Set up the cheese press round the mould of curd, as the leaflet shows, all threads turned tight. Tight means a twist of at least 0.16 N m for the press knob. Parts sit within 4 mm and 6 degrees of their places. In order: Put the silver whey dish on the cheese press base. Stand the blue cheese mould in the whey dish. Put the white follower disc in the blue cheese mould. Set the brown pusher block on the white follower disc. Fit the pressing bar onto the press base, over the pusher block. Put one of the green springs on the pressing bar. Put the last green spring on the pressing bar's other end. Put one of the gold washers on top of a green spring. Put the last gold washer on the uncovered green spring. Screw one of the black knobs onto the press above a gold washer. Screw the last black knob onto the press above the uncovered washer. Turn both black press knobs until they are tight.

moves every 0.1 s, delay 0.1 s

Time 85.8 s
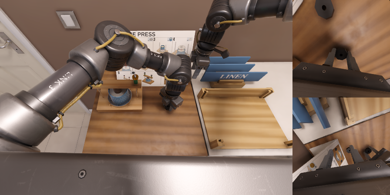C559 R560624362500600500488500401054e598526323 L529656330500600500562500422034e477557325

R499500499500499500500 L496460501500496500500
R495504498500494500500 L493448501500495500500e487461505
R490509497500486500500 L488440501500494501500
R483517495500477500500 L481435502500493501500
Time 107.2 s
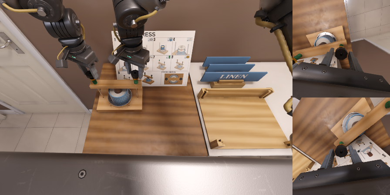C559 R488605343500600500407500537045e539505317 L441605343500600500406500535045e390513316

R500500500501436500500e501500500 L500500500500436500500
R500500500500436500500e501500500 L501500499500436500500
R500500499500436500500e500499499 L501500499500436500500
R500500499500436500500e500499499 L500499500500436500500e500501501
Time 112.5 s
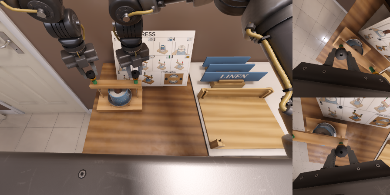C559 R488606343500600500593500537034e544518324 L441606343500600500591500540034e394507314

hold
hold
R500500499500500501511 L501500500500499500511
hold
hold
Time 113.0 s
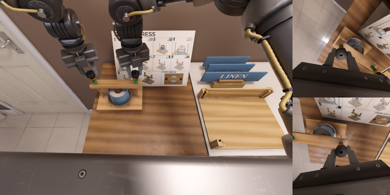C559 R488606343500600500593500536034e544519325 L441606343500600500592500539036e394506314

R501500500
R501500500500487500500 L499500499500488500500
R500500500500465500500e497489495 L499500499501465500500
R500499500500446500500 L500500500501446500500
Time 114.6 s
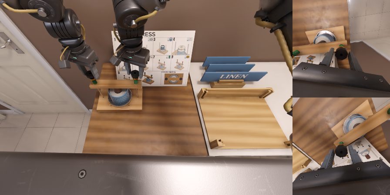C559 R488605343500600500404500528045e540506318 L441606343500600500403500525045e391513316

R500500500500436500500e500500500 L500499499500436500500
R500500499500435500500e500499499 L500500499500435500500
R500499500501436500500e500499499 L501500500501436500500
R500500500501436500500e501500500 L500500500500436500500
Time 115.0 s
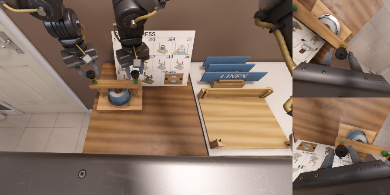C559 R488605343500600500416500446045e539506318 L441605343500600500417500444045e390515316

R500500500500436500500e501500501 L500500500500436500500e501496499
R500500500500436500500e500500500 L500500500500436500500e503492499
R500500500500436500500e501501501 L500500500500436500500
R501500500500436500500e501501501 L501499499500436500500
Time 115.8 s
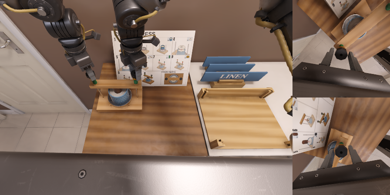C559 R488605343500600500564500423045e539506317 L441605343500600500566500425045e389516316

R500499500500471500500 L500500499500472500500
R500499500
R500500500 L500500500
L500500501500500500500
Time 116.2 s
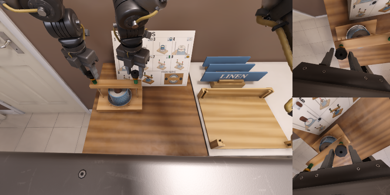C559 R488605343500600500592500460045e538504316 L440605343500600500593500462045e390514316

hold
R500500500500500500480 L501500500500500500480
hold
hold
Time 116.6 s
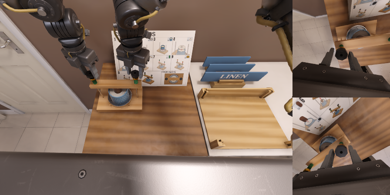C559 R488605343500600500592500460045e538504316 L441606343500600500593500463042e390514316

hold
hold
hold
R500500500500504500500 L500500499500504500500
R500500500500524500500 L500500499500523500500
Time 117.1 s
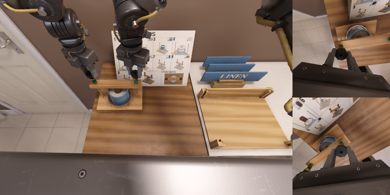C559 R488605343500600500592500460034e538504316 L441606343500600500593500463034e390514316

R500500500500546500500 L500500499500546500500e502495499
R500500500500561500500 L500500499500560500500
R500500500500564500500 L500500500500564500500
R500500500500564500500 L500500500500564500500e503495499
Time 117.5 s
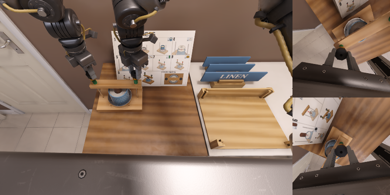C559 R488606343500600500562500422034e540507318 L441606343500600500565500424034e391513316

R500500500500564500500 L500500500500564500500
R500500500500565500500 L500500500500565500500e503492498
R500500500500565500500 L500500500500565500500
R500500500500564500500 L500500500500565500500
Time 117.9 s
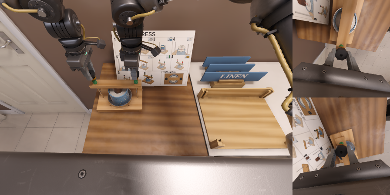C559 R488606343500600500483500401034e542513322 L441606343500600500486500401034e391511316

R500500500500564500500 L500500500500564500500e503494498
R500500500500565500500e503507503 L500500501500565500500
R500500499500565501500e501499500 L500500501500565500500
R500500499500564500500 L500500501500564500500e498504501
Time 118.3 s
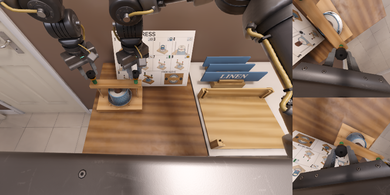C559 R488605343500600500415500448034e544518324 L441606343500600500416500445034e393509315

R500500499500564501500e501499500 L500500501500564500500
R500500500500564501500e501499500 L500500501500564500500
R500500499500565501500e500497499 L500500501500565500500
R500500500500564501500 L501500501500564501500
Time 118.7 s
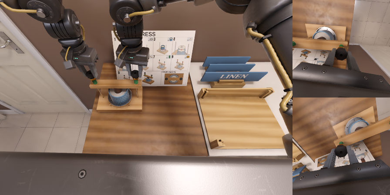C559 R488606343500600500404500529034e544517324 L441606342500600500404500526034e393509315

R500500500500563501500e501501501 L501500501500564500500e498505502
R500500500500564501500e501499500 L501500501500564500500
R500500500500564501500e501498500 L501500501500564500500
R500500500500564501500e501499500 L501500500500564500500
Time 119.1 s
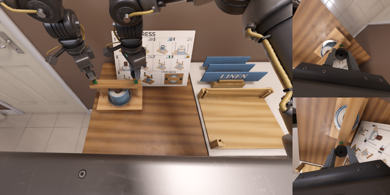C559 R488606343500600500458500591034e544518324 L440606343500600500456500590034e392509315

R500500500500565501500e501501501 L501500500500565500500
R500500500500565500500e501499500 L502500500500565500500e498505501
R500500500500565500500 L501500500500565500500
R500500500500565500500e502505502 L501500500500565500500
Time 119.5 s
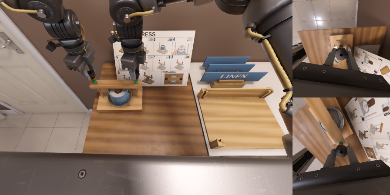C559 R488606343500600500540500592034e544518324 L440606343500600500537500593034e393508315

R500500500500561501500e502502501 L501500500500561500500
R500500500500541500500 L501500500500541500500
R500500500500518500500 L501500499500518500500
hold
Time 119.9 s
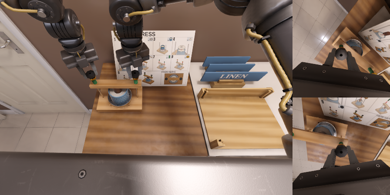C559 R488606343500600500592500539034e544518324 L440606343500600500591500542034e393508315

hold
hold
R500500500501500500511 L501500499500500500511
hold
hold
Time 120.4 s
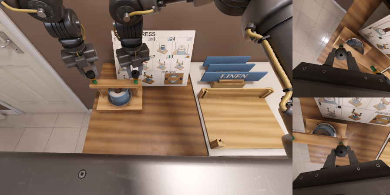C559 R488606343500600500593500536034e544518324 L441606343500600500592500539034e393508315

R501500500500500500500
hold
hold
R500500500500487500500 L500499500500487500500
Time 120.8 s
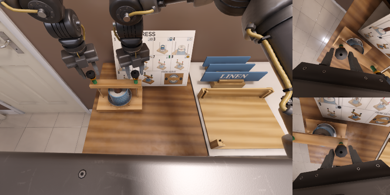C559 R488606343500600500593500536045e544519325 L441606343500600500592500539045e393508315

R500500499500464500500 L500499500500464500500
R500499499500444500500e497486494 L500500500501444500500
R500499499500435500500 L500500500501435500500
R500500500500434500500 L500500499500434500500
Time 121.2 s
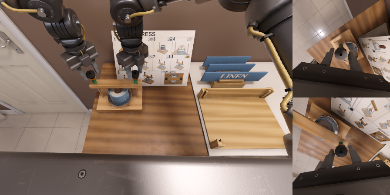C559 R488606343500600500565500576045e544516323 L441606343500600500562500578045e392509315

R500500500500433500500e494484492 L500500500500433499500e497505501
R500500500500434500500 L500500500500434500500
R500500500500434500500 L500500500500434500500
R500500499500434500500e493485490 L501500499500433500500
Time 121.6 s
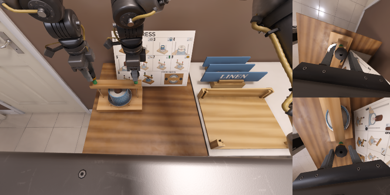C559 R488606343500600500483500599045e542510320 L441606343500600500481500598045e391512315

R500499500500434500500e496489493 L500500500501433500500
R500499500500434500500e499495497 L500500500501434500500
R500500500500434501500 L500500500500435500500
R501500500500434501500e501499499 L500500500500434500500e498504501
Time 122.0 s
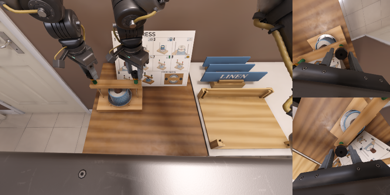C559 R488606343500600500413500550045e540507318 L441606343500600501412499547045e390514316

R501500500500434500500e500499499 L501500500500434500500
R500500500501434500500e500500500 L500499500500434500500
R500500500501434500500e500500500 L500499500500434500500e501498500
R500500499500434500500e501501501 L500500500500433500500e502494499
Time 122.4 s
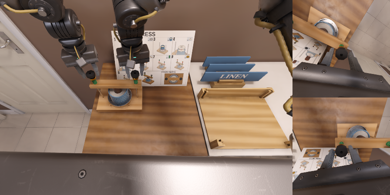C559 R488606343500600500406500466045e539506318 L441606343500600500407500463045e390516316

R500500499500434500500e500500500 L501500499500434500500
R500500500500447500500e500500500 L501500499500447500500
R500500500500470500500 L500500500500471500500
L499500500500490500500
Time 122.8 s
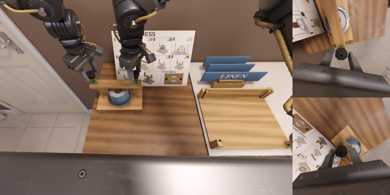C559 R488606343500600500456500410045e539506318 L441606343500600500459500409045e390515316

hold
hold
R501499500500500500485 L501500500500500500485
hold
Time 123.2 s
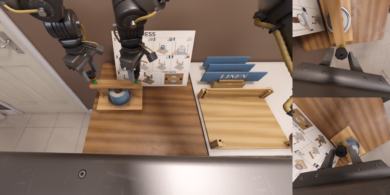C559 R488606343500600500460500409045e539506318 L441606343500600500463500407045e390515316

hold
hold
R500500500500504500500 L500500500500504500500
R500500500500523500500 L500500500500523500500
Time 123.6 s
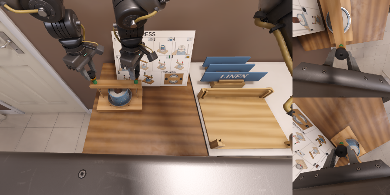C559 R488606343500600500460500409035e539506318 L441606343500600500463500407035e390516317

R500500500500544500500 L500500500500544500500
R500500500500558500500 L500500500500557500500e502495499
R500500500500561500500 L500500500500560500500
R500500500500562500500 L500500500500562500500
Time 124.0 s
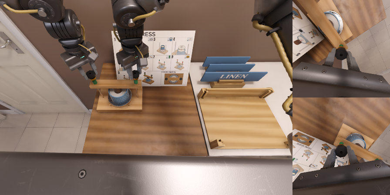C559 R488606343500600500417500444035e541509320 L441606343500600500419500441035e390515316

R500500500500562500500 L500500500500562500500e502493498
R500500500500561500500 L500500500500562500500
R500500500500562500500e504513506 L500500500500562500500
R500500500500562500500 L501500500500562500500
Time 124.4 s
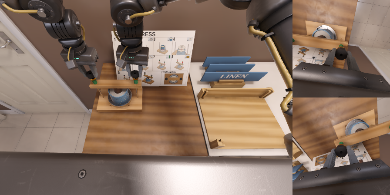C559 R488606343500600500402500522035e543515323 L441606343500600500402500518035e391512316

R500500500500562500500e502505502 L501500500500561500500
R500500500500561500500e501500500 L501500500500561500500
R500500500500562500500e499498499 L501500500500562500500
R501500500500562500500e501502501 L501500500500562500500
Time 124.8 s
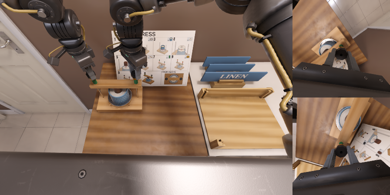C559 R488606343500600500449500586035e544518324 L441606343500600500446500584035e392511315

R501500500500561500500e501500500 L501500500500561500500
R501500500500561500500e500498499 L501500500500561500500
R501500500500558500500e500498499 L501500500500558500500e499503501
R500500500500540500500 L501500500500539500500
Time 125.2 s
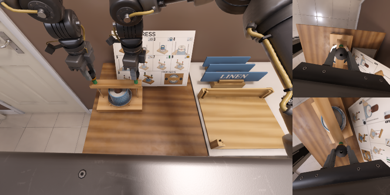C559 R488606343500600500526500596035e544518324 L441606343500600500522500597035e393509315

R500500500500520500500 L500500500500519500500
hold
hold
hold
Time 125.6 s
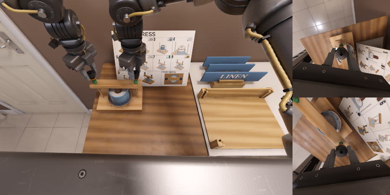C559 R488606343500600500550500587037e544518324 L441606343500600500545500589037e392510315

R501500500500501500517 L500500500500501500517
hold
hold
hold
hold
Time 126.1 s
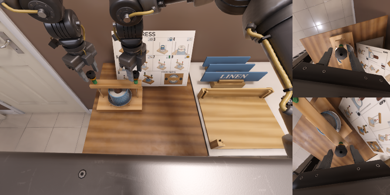C559 R488606343500600500550500587054e544518324 L441606343500600500546500589054e392510315

hold
R500497500 L500496500
R500491500 L500490500
R501482500 L499482500
R504474499e504476491 L497474499
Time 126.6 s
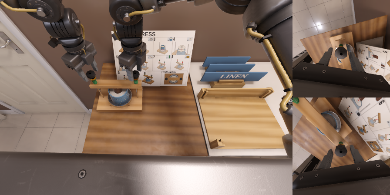C559 R488605343500600500550500586054e544517324 L441605343500600500546500589054e392509315

R512468499e512468489 L489467499
R524465498e524468490 L476465500
R533467499e533474493 L467467500
R535474499e535480494 L466474501
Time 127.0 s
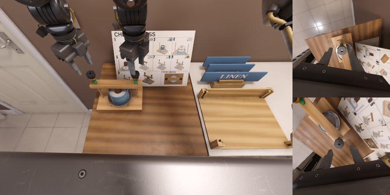C559 R492594343500600500550500586054e548507321 L437594343500600500546500589054e389503309

R529482500e529486495 L472482501500500501500
R522488500e522491496 L478489501
R515493500e514494498 L485493501
L492497500
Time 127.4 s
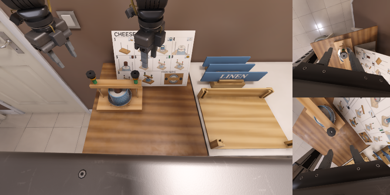C559 R504585343500600500550500586054e560501319 L425585343500600500546500589054e382500301

hold
hold
R500500500
hold
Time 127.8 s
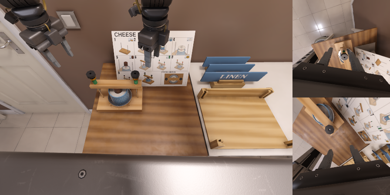C559 R506585343500600500550500586054e562501319 L423585343500600500546500589054e381500301

hold
hold
hold
hold
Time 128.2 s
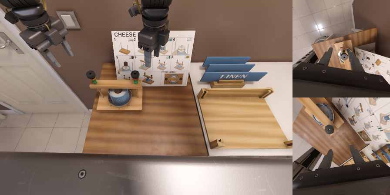C559 R506585343500600500550500586054e561501319 L423585343500600500546500589054e381500301

hold
hold
hold
hold
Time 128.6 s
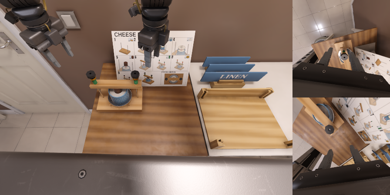C559 R506585343500600500550500586054e561501319 L423585343500600500546500589054e381500301

done
